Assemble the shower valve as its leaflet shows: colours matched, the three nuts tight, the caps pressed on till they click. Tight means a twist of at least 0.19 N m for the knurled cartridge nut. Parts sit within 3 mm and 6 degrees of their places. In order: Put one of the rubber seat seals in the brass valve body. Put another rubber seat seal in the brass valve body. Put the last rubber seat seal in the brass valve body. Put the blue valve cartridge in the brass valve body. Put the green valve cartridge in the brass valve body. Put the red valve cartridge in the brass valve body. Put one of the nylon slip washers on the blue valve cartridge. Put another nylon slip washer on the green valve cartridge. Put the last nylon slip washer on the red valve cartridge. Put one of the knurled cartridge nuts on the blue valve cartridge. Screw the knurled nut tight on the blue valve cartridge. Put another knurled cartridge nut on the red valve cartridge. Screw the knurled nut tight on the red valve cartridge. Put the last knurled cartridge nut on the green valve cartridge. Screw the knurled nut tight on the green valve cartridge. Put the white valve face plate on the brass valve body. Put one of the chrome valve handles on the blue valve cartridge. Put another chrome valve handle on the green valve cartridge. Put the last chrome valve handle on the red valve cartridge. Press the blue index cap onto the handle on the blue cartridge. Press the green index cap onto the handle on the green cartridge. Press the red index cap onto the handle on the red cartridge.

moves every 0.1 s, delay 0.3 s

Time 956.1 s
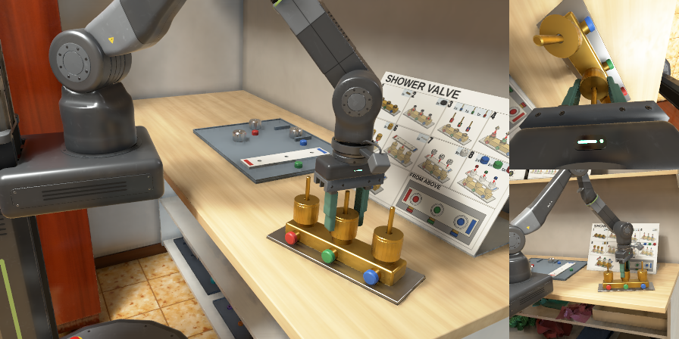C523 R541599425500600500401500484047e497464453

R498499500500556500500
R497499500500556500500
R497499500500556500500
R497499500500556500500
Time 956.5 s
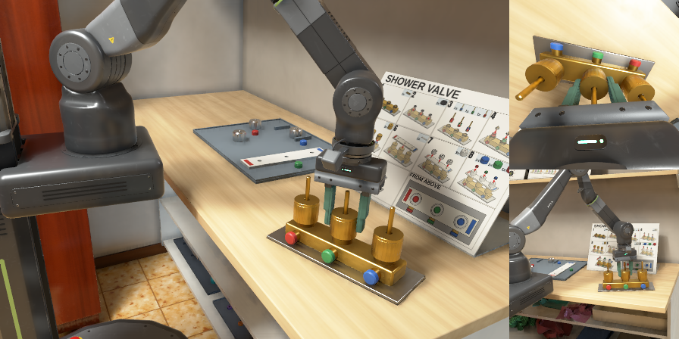C523 R541599425500600500429500571047e497464453

R497499500500555500500
R497499501500555500500
R497499501500556500500
R497499501500556500500
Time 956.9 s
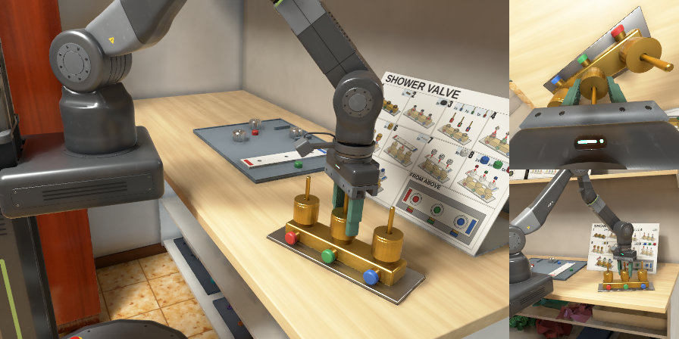C523 R541599424500600500494500600047e497464453

R497499501500556500500
R497499501500556500500
R497499502500556500500
R497499502500556500500
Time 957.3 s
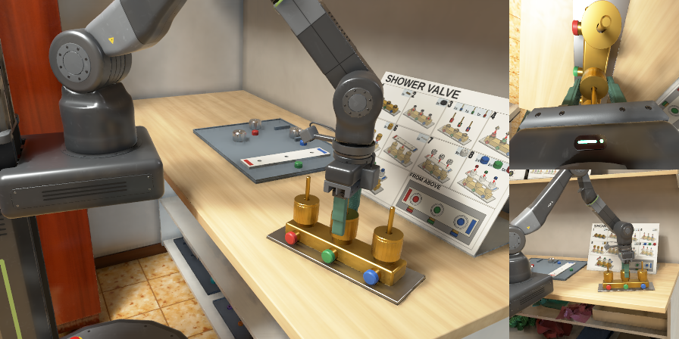C523 R541599424500600500570500571047e497464453

R497499502500556500500
R498499502500555500500
R498499502500555500500
R498499502500556500500
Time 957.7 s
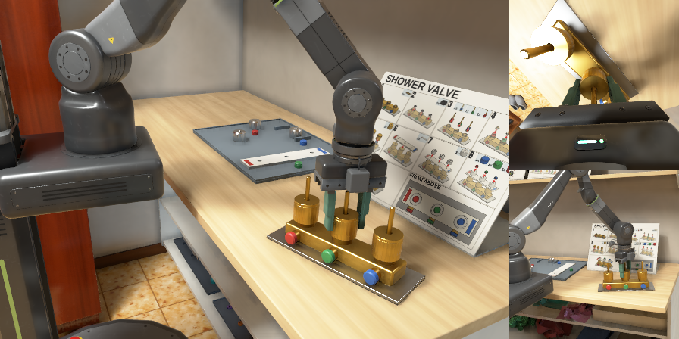C523 R541600424500600500600500496047e497464453

R498499502500556500500
R499499502500554500500
R499499502500548500500
R499499501500539500514
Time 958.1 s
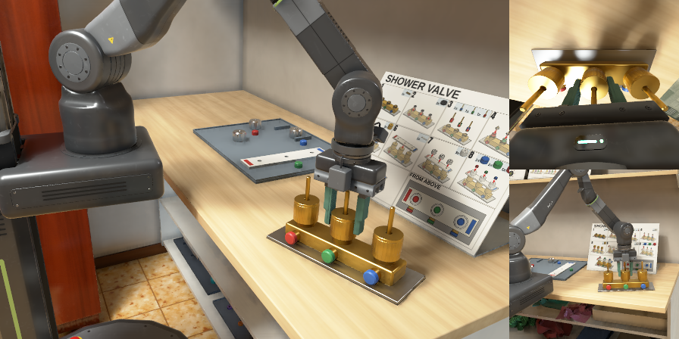C523 R541600424500600500556500417047e497464453

R499499501500523500509
hold
hold
R499499501500496500500
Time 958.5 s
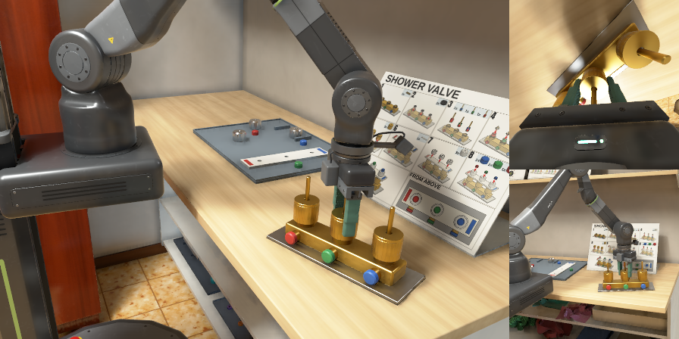C523 R541600424500600500503500400047e497464453

R499499501500477500500
R499499500500457500500
R499499500500447500500
R499499500500446500500
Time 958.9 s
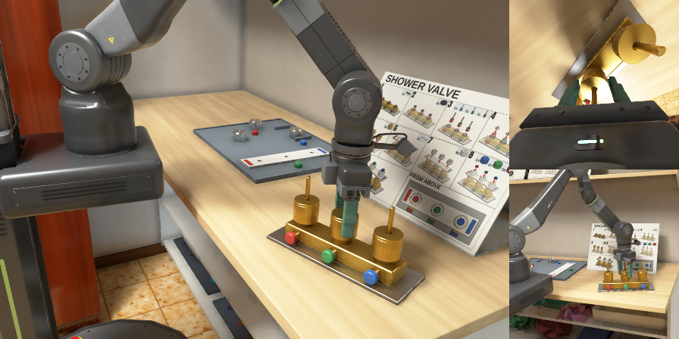C523 R541600425500600500508500400056e497464453

R499499501500446500500
R498499501500446500500
R498499500500445500500
R499499500500445500500
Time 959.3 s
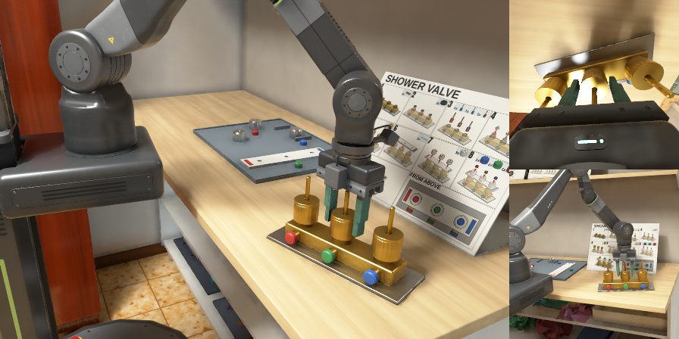C523 R541600424500600500582500442056e497464453

R499499500500446500500
R499500501500446500500
R499499501500446500500
R499499501500445500500
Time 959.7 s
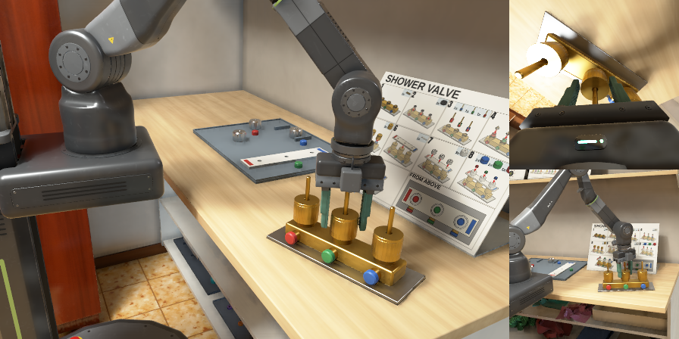C523 R541600424500600500599500510056e497464453

R499499500500445500500
R499499500500446500500
R499499500500446500500
R499499501500446500500
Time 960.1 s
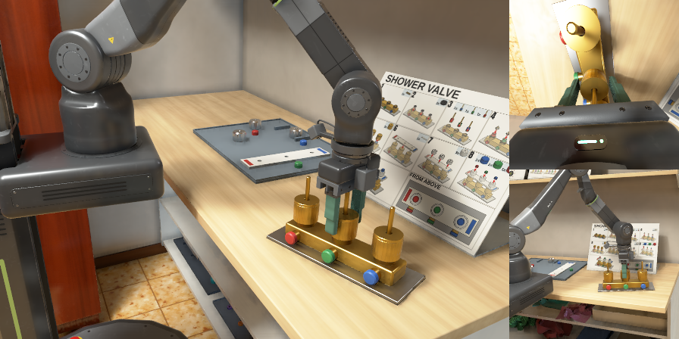C523 R541600425500600500561500580056e497464453

R499499501500446500500
R499499500500445500500
R499499500500445500500
R499499500500446500500
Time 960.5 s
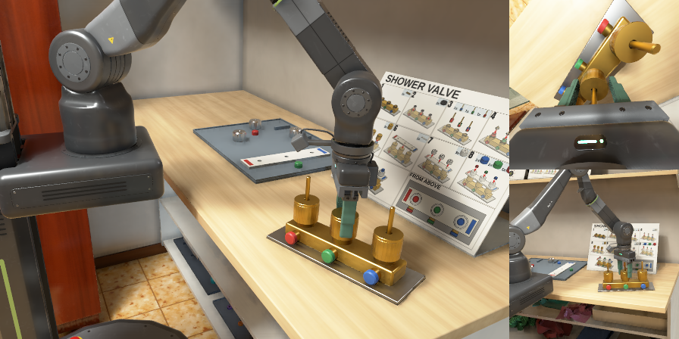C523 R541600424500600500484500599056e497464453

R498499501500446500500
R498499501499446500500
R499499501500446499500
R499499500500445500500
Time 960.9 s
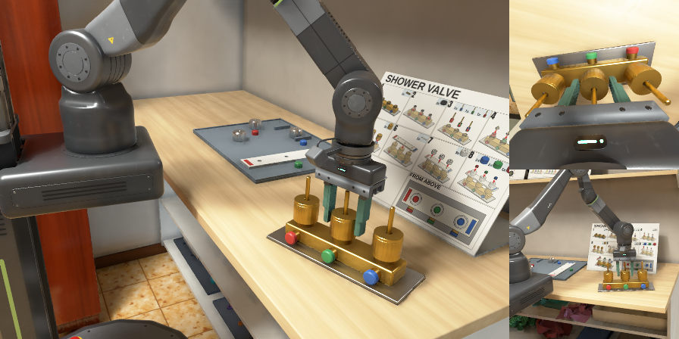C523 R541600424500600500412499547056e497464453

R499499500500445500500
R499500501500446500500
R499499501500446499500
R499499500500449499500
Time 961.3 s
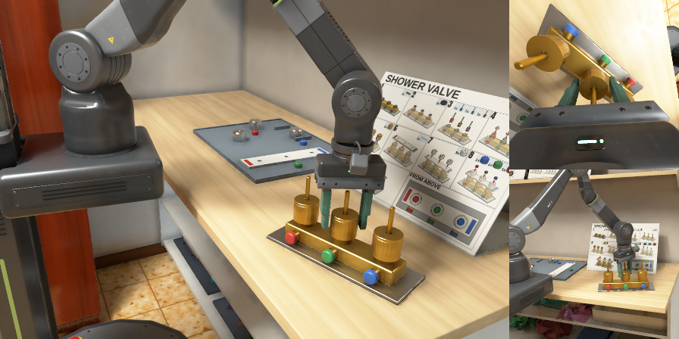C523 R541600424500600500405500468056e497464453

R499499500500468500500
hold
hold
R499499501500500500483
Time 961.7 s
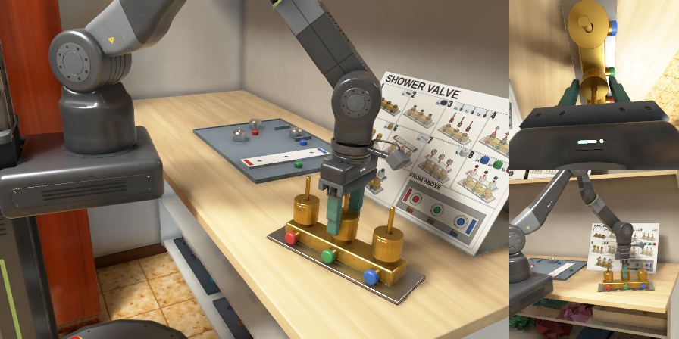C523 R541600424500600500446500416056e497464453

hold
hold
R498499500
hold
hold
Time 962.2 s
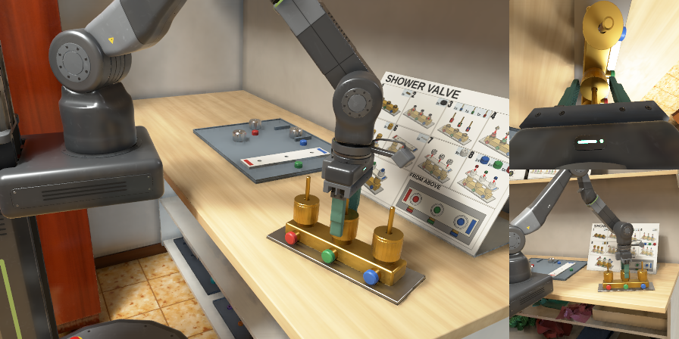C523 R541600425500600500447500415056e497464453

hold
hold
R499499500500523499500
R499499500500547499500
R499499500500555500500
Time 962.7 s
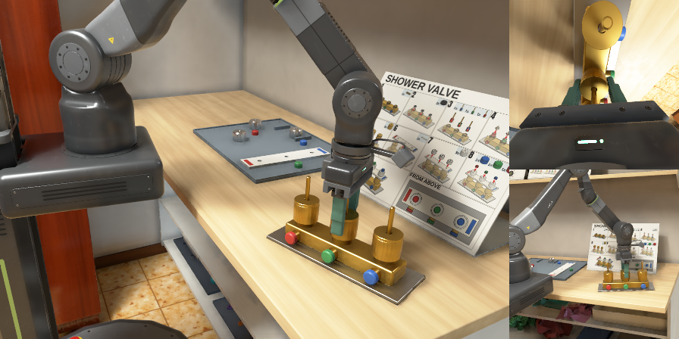C523 R541600424500600500447500415047e497464453

R499499500500555500500
R498499500500556500500
R498499500500556500500
R498499500500556500500
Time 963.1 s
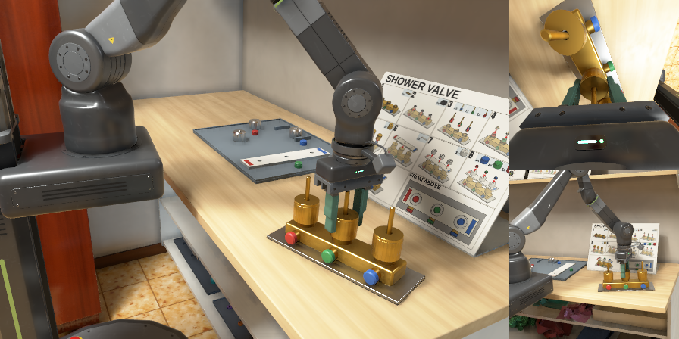C523 R541600425500600500404500474047e497464453

R498499500500556500500
R498499500500556500500
R497499500500556500500
R497499500500556500500
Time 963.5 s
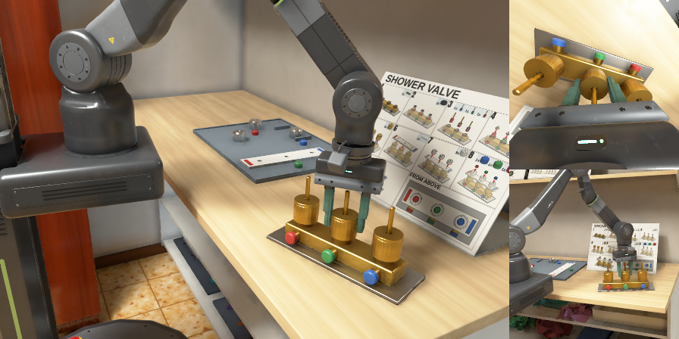C523 R541600424500600500422500563047e497464453

R497499500500555500500
R497499500500555500500
R497499501500556500500
R497499501500556500500
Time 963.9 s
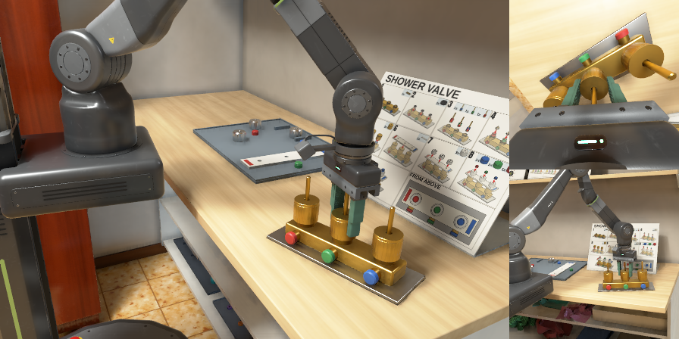C523 R541600424500600500484500599047e497464453

R497499501500556500500
R497499501500556500500
R497499501500556500500
R497499501500556500500
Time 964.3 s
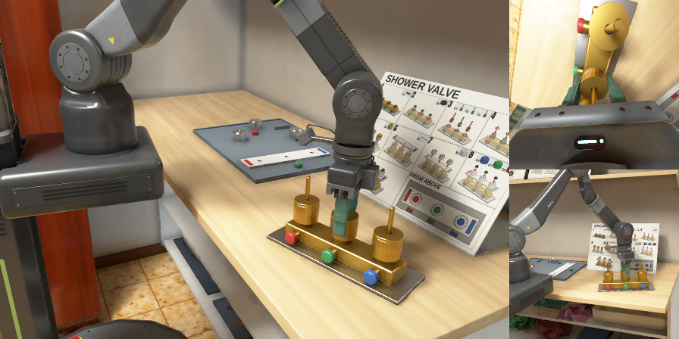C523 R541600424500600500562500578047e497464453

R497499501500556500500
R498499502500555500500
R498499502500555500500
R498499502500556500500
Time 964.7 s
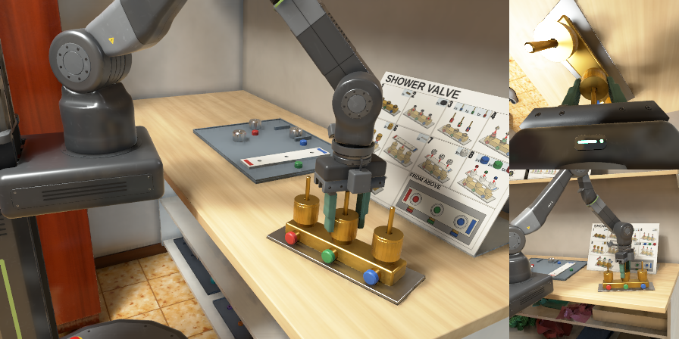C523 R541600424500600500600500496047e497464453

R498499502500556500500
R498499502500556500500
R498499501500554500500
R499499501500548500500
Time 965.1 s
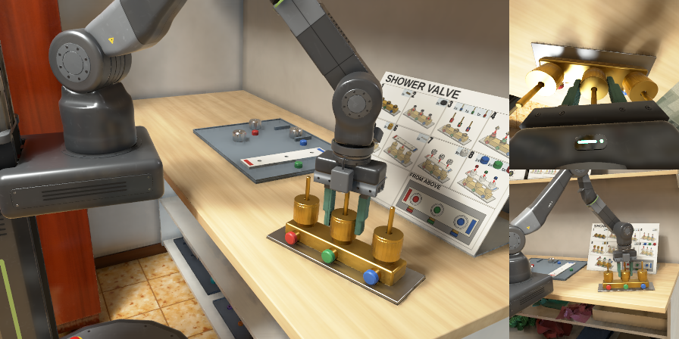C523 R541600424500600500572500430047e497464453

R499499501500539500514
R499499501500523499509
hold
R499499501500501500500
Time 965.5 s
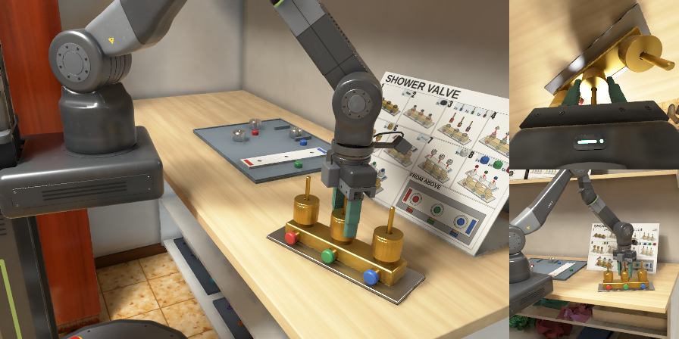C523 R541600424500600500509500400047e497464453

R499499501500496500500
R499499500500477500500
R499499500500457500500
R499499500500447500500
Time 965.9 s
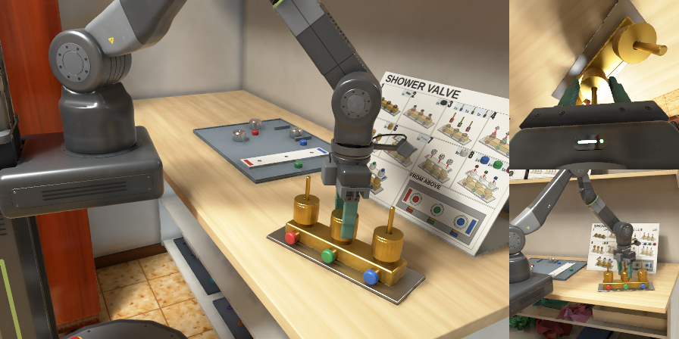C523 R541600424500600500504500400056e497464453

R499499501500446500500
R499499501500446500500
R499499501500445500500
R499499500500445500500
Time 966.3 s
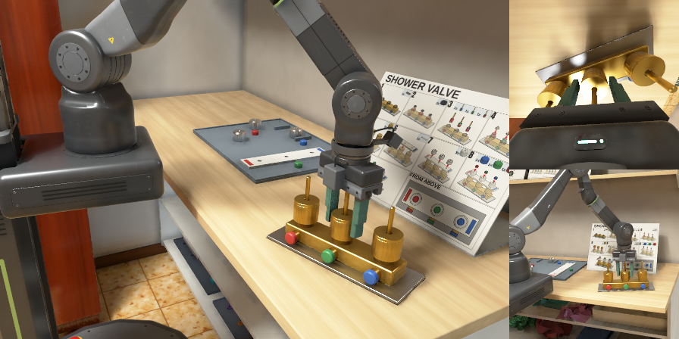C523 R541600424500600500568500427056e497464453

R499499500500446500500
R499499500500446500500
R498499501500446500500
R498499501500446500500
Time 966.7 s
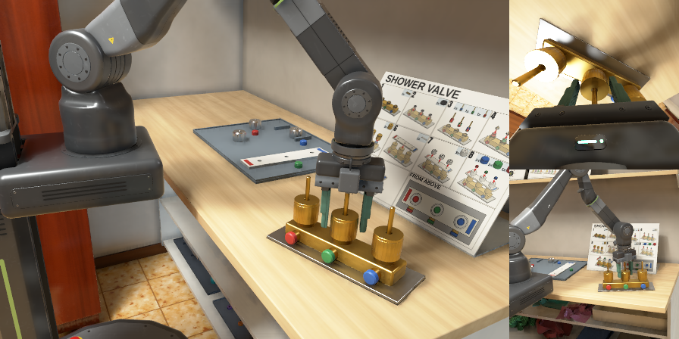C523 R541600424500600500600500500056e497464453

R499499500500445500500
R499499500500445500500
R499499500500446500500
R499499501500446500500
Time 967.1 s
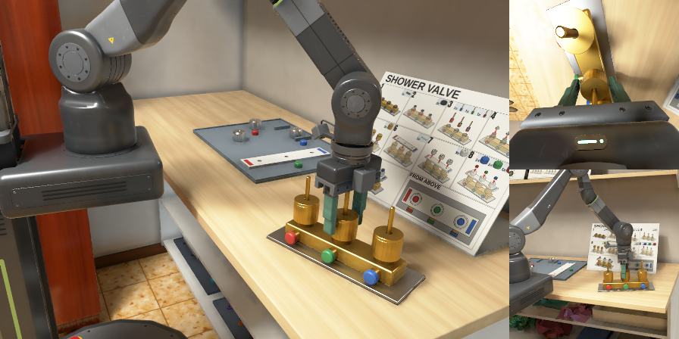C523 R541600424500600500568500573056e497464453

R499499501500446500500
R499499501500445500500
R499499500500445500500
R499499500500446500500
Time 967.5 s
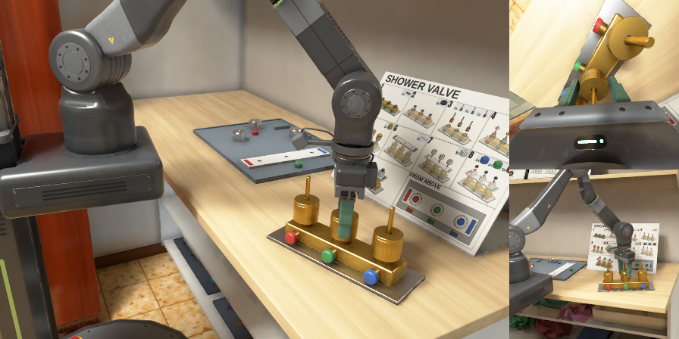C523 R541600424500600500484500599056e497464453

R499499500500446500500
R499499501500446500500
R498499501500446499500
R498499500500445499500
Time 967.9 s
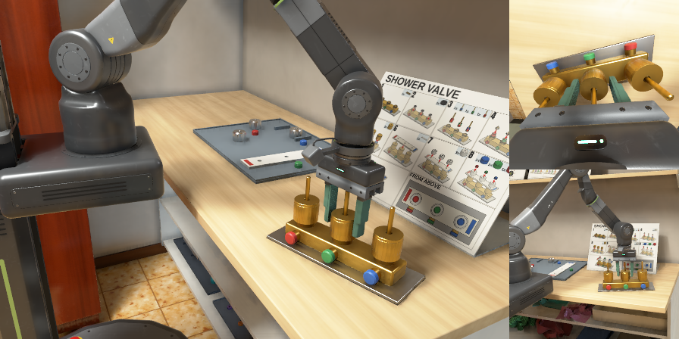C523 R541600424500600500423500564056e497464453

R499499500500445500500
R500499500499446500500
R499500501500446500500
R498499501500446500500
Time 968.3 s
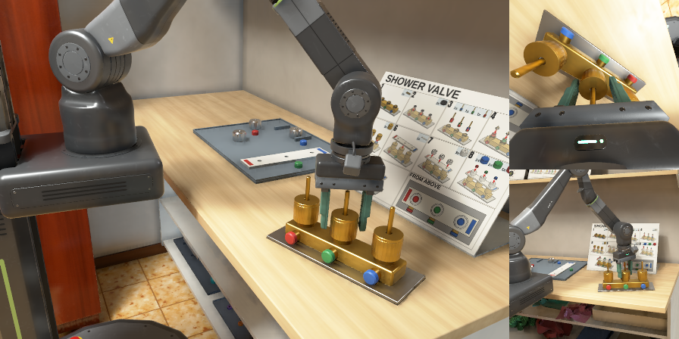C523 R541600424500600500403500478056e497464453

R499499500500449499500
R499499500500468499500
R499499500500489500500
hold
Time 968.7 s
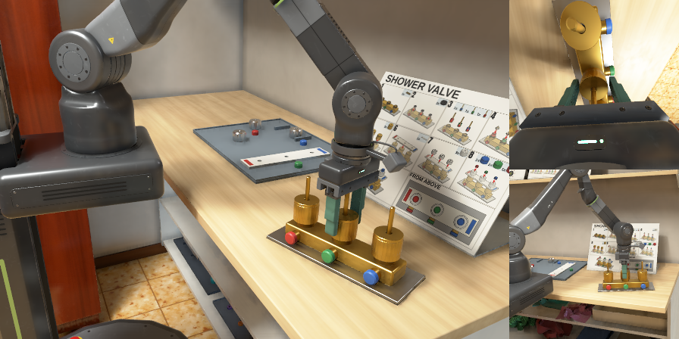C523 R541600424500600500439500421056e497464453

R499499501500500500483
hold
hold
hold
hold
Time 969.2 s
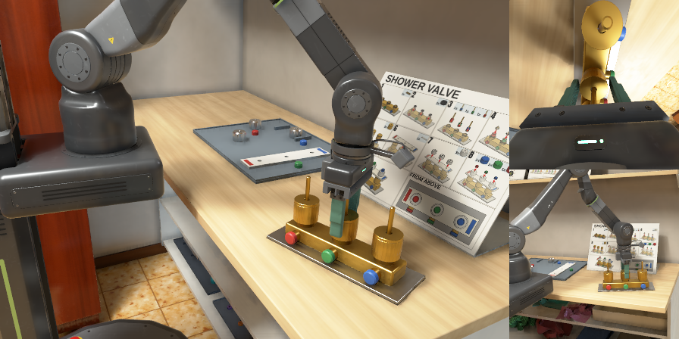C523 R541600424500600500448500415056e497464453

hold
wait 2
R499499500500523500500
R499499500500545500500
R499499500500553500500
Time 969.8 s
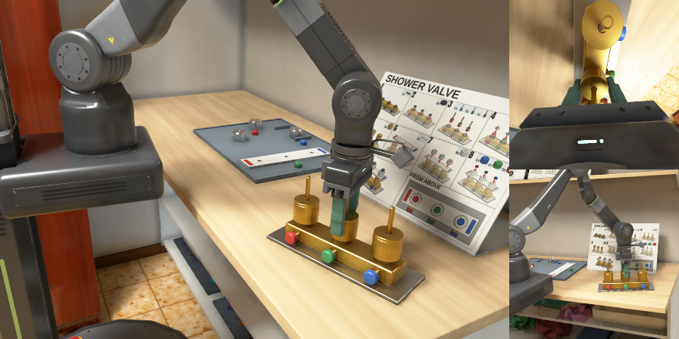C523 R541600424500600500447500415048e497464453

R499499500500554500500
R499499500500554500500
R498499500500554500500
R498499500500555500500
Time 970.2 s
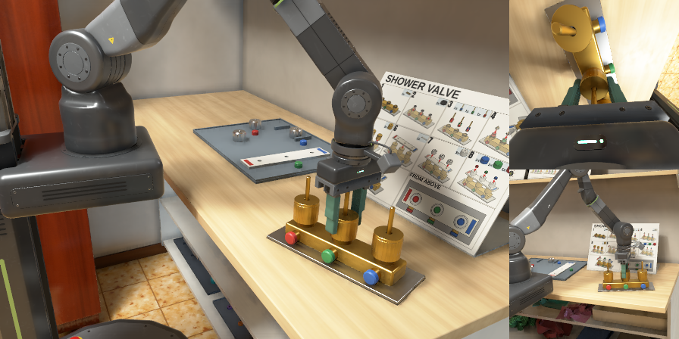C523 R541600425500600500404500472048e497464453

R498499500500555500500
R498499500500554500500
R497499500500554500500
R497499500500554500500
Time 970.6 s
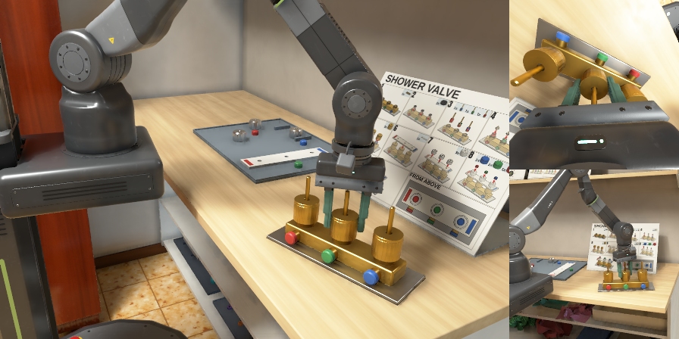C523 R541600425500600500414500551048e497464453

R497499500500554500500
R497499500500554500500
R497499500500554500500
R497499501500554500500
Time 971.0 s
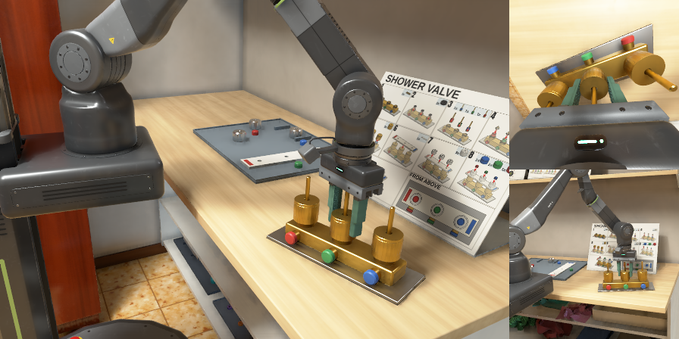C523 R541600424500600500477500597048e497464453

R497499501500555500500
R497499501500555500500
R497499501500554500500
R497499501500554500500
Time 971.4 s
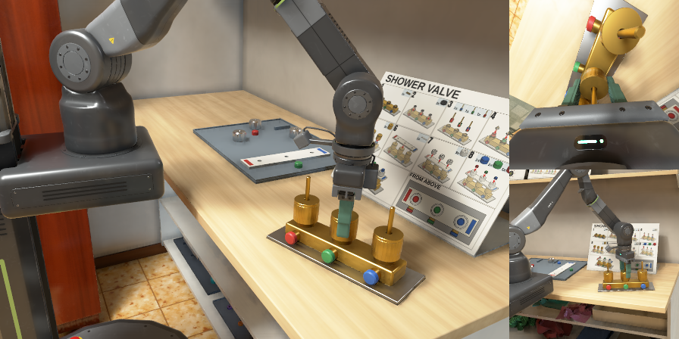C523 R541600424500600500546500589048e497464453

R497499502500554500500
R497499502500554500500
R498499502500554500500
R498499502500554500500
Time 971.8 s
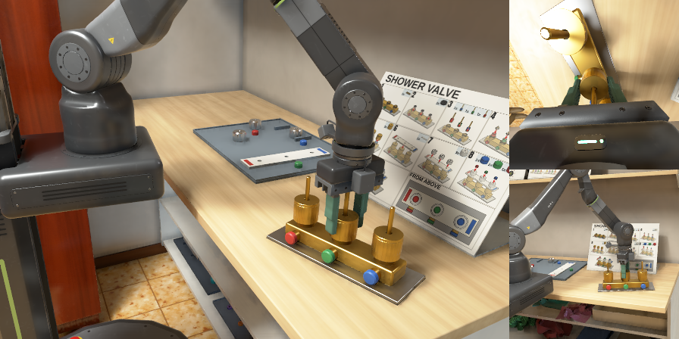C523 R541600424500600500596500528048e497465453

R498499502500553500500
R498499502500547500500
R499499502500539500514
R499499502500523500508
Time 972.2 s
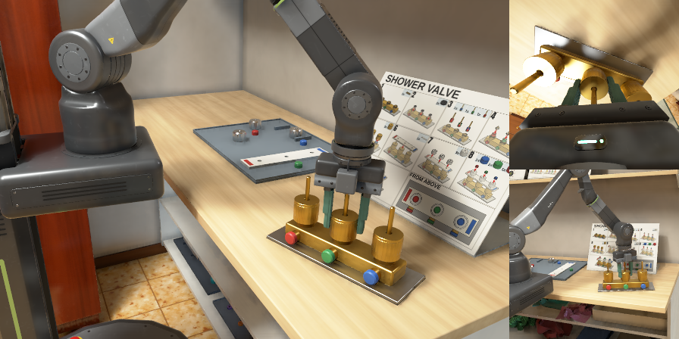C523 R541600424500600500581500442048e497465453

hold
hold
R499499501
hold
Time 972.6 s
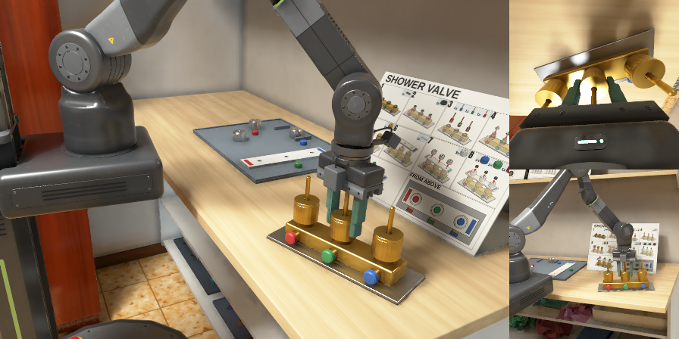C523 R541600424500600500555500416048e497465453

R498499500500497500500
R499499500500484500500
R499499500500469500500
R499499501500462500500
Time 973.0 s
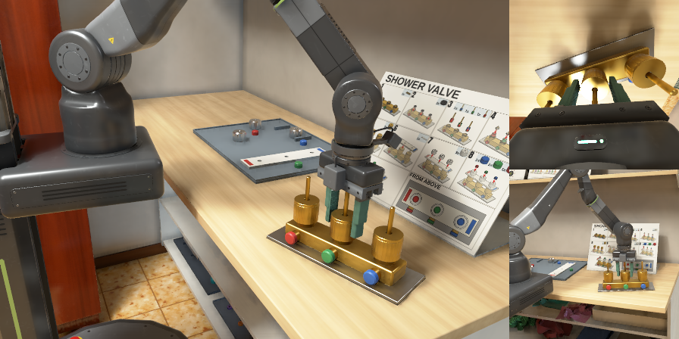C523 R541600424500600500556500417056e497465453

R498499501500463500500
R499499500500477499500
R499499500500492499500
hold
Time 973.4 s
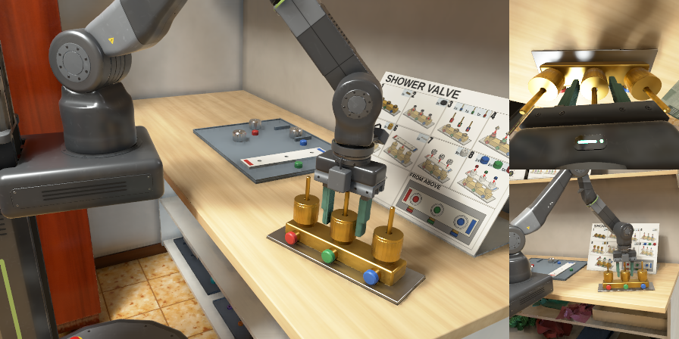C523 R541600425500600500586500449056e497465453

R499499501500500500484
hold
hold
hold
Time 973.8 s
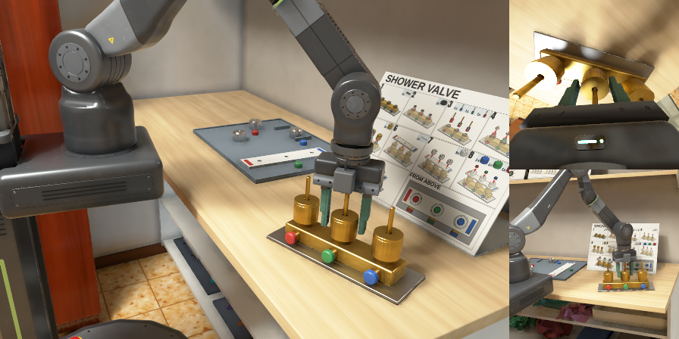C523 R541600424500600500592500461056e497464453

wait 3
R498500501500500500490
hold
hold
R498500501500510500500
R498500501500520500500
R498500501500523500500
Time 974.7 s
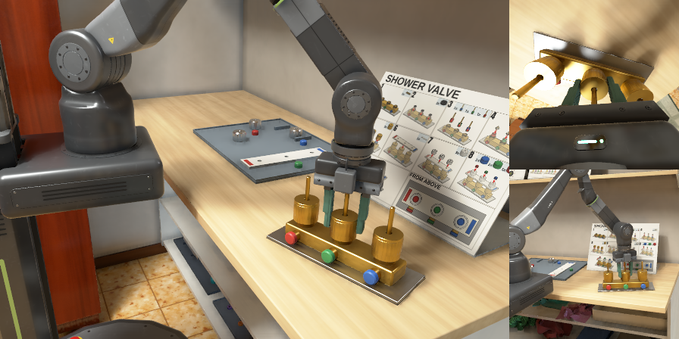C523 R541600424500600500592500461047e497464453

R498500501500524500500
R498500501500524500500
R498500501500524500500
R498500501500525500500
